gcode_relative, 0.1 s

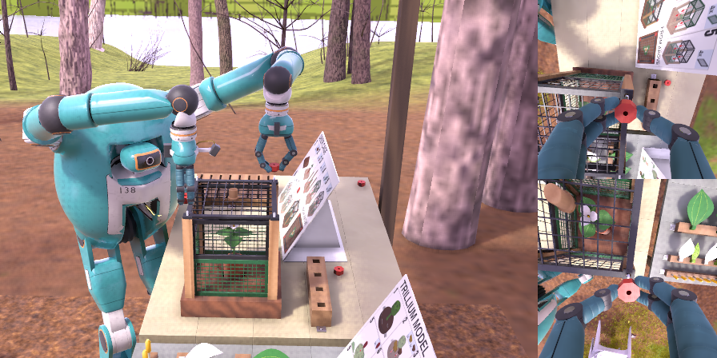R 528 -34 332, 0 -1 -100, 92 -39 1, 18, tips 0 -18 145, 12 18 146, -12 17 147. L 472 256 330, 0 -1 -100, 51 86 -1, 18, tips 0 18 145, 12 -18 146, -12 -17 146. Base. Camera 1767 -597 974, -77 50 -40, 53 85 2

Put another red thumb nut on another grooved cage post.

T1 G91 G1 X0.6 Y1.2 Z-6.0 A0.0 B0.0 C0.0 S2.8
T1 M100 (middle) 0.0 -1.0 -0.5
T2 G91 G1 X-1.4 Y0.9 Z-5.5 A0.0 B0.0 C0.0 S2.9
